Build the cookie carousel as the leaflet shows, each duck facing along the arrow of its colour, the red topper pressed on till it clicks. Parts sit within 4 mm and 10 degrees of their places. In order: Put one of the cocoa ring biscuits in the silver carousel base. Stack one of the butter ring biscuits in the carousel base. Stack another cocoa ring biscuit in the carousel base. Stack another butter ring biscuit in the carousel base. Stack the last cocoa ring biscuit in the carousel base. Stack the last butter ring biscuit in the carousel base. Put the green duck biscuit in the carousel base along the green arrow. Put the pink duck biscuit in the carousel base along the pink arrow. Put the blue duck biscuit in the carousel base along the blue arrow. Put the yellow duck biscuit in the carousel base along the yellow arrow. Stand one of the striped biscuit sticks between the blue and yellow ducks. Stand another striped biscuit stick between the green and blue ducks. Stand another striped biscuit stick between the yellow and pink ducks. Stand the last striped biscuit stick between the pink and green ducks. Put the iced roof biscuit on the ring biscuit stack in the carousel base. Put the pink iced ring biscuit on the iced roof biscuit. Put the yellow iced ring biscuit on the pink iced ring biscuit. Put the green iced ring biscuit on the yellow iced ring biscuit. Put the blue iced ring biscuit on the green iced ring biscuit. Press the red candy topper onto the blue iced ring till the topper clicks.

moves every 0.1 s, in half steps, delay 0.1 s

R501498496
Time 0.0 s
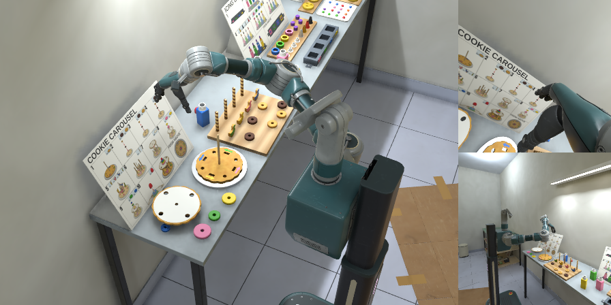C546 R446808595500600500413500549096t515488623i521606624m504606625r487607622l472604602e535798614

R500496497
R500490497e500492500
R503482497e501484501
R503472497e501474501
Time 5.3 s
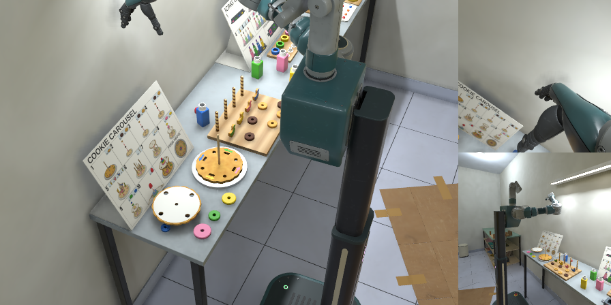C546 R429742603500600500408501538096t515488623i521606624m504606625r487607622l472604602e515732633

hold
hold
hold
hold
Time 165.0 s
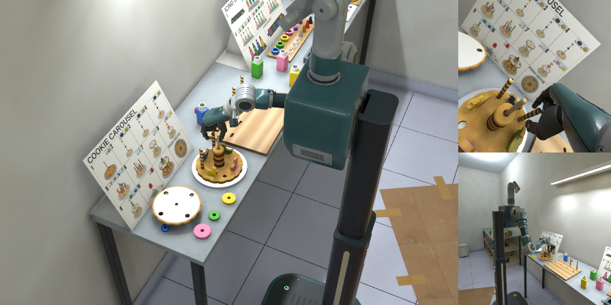C546 R476862610495600500402495520015t515526624i515569626m506543569r490540562l478540556e584818602

R502480499m500500502
R503462503500498500500t500498501i500502500m500501502r500500502l501500501
R508452525502490499500r500499501l501500501
R514452551500480497500t500498500r500499501
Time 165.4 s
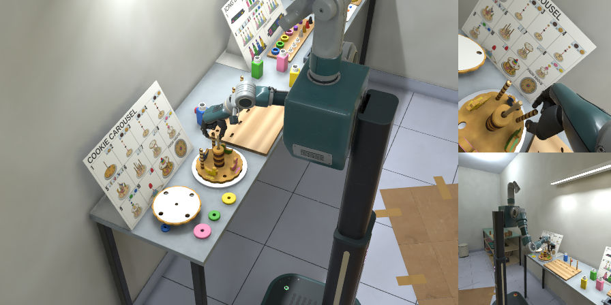C546 R476858611495600500402495519016t515525624i515569626m506542572r490541565l478540558e585817604

R521472577500472497500m500501501l500499501
R526490591500466497500e517432578
R527498596499464498500e510434567
R528498597500466500500e503440556
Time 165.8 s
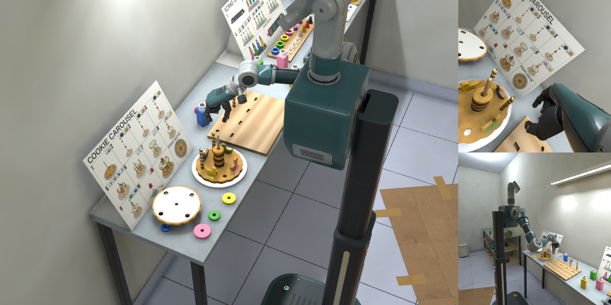C546 R480852626497600500400497499019t515523624i515571626m506543574r490540566l478539560e587804620

R528498597502466499500e491454542
R527498596500466497500
R527498596500464497500
R527498596502464499500
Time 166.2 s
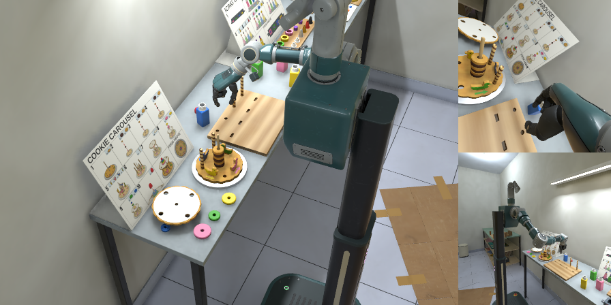C546 R486852648499600499404498474019t515523624i515571626m506544574r490540566l478539560e585794630

R527498590502466499500
R525498581502470499500
R517502557502478499500
R510504531502486499500
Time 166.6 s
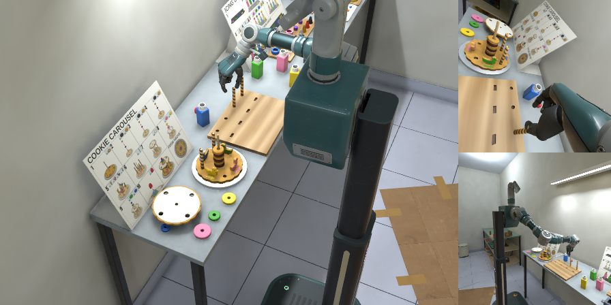C546 R492852669499600500413499450019t515523624i515571626m506544574r490540566l478539560e575791634

R508502512502492499500
R505500503
hold
hold
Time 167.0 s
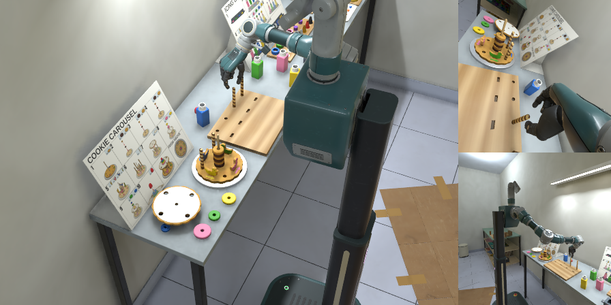C546 R493852674500600500417499444019t515523624i515571626m506544574r490540566l478539560e570790635

hold
R500510500
R501524502
R502536499
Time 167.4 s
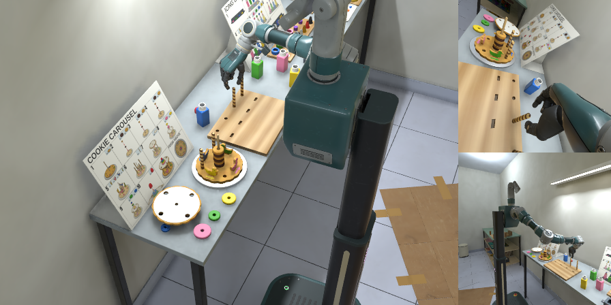C546 R493854674500600500417500444019t515523624i515571626m506544574r490540566l478539560e569791635

R500540497
R500534497
R502524496
R503512497
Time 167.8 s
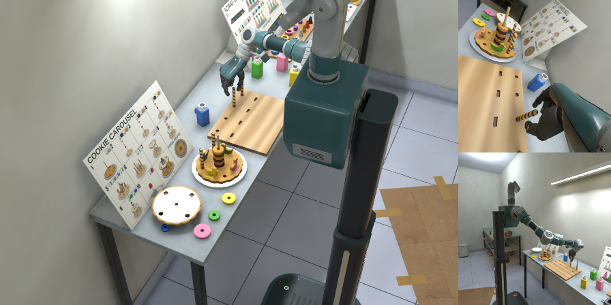C546 R493862675500600500417500444019t515523624i515571626m506544574r490540566l478539560e565793634

hold
R502498496
Rt500503500i500496500
Rt500505500i500494500
Ri500494500
